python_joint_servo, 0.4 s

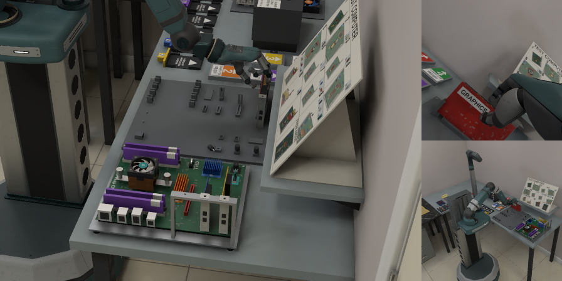R joints -92 54 97 -37 1, 15 704 98, -4 50 -87, -2 87 50, 16, tips 15 25 124, 15 69 125, 6 43 74. Torso joints 624. Base. Camera 1538 803 1040, -79 -12 -60, -17 99 2
arm.servo_j([-1.612, 0.934, 1.689, -0.653, 0.025])
arm.gripper.move(0.016)
arm.move_thumb(0.015, 0.025, 0.124)
arm.move_index(0.015, 0.069, 0.125)
arm.move_middle(0.006, 0.043, 0.074)
torso.move(0.624)
base.move(0.000, 0.000, 0.000)

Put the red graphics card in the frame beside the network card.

arm.servo_j([-1.614, 0.981, 1.635, -0.643, 0.025])
arm.move_thumb(0.015, 0.025, 0.125)
